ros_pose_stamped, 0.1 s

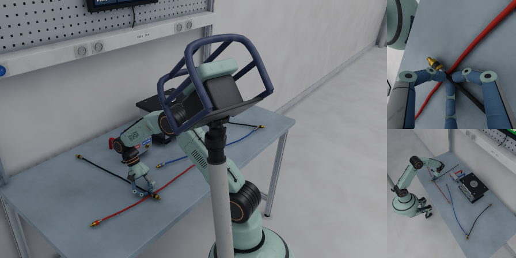R 389 6 6, -57 4 -82, 82 -5 -57, 12, tips 0 -20 133, 12 4 133, -10 3 134. Base. Camera -363 863 1009, 46 -73 -51, -83 -55 4
pose: {position: {x: 0.3892, y: 0.0059, z: 0.0056}, orientation: {x: -0.696, y: -0.652, z: 0.206, w: 0.218}}
gripper: {position: 0.0121}
thumb: {thumb_x: 0.0000, thumb_y: -0.0195, thumb_z: 0.1328}
index: {index_x: 0.0116, index_y: 0.0037, index_z: 0.1334}
middle: {middle_x: -0.0098, middle_y: 0.0034, middle_z: 0.1339}
base: {forward: 0.0000, left: 0.0000, turn_left: 0.000}

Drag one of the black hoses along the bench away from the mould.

pose: {position: {x: 0.3877, y: 0.0058, z: 0.0046}, orientation: {x: -0.696, y: -0.652, z: 0.208, w: 0.220}}
gripper: {position: 0.0000}
thumb: {thumb_x: 0.0000, thumb_y: -0.0135, thumb_z: 0.1308}
index: {index_x: 0.0046, index_y: 0.0027, index_z: 0.1294}
middle: {middle_x: -0.0038, middle_y: 0.0023, middle_z: 0.1289}
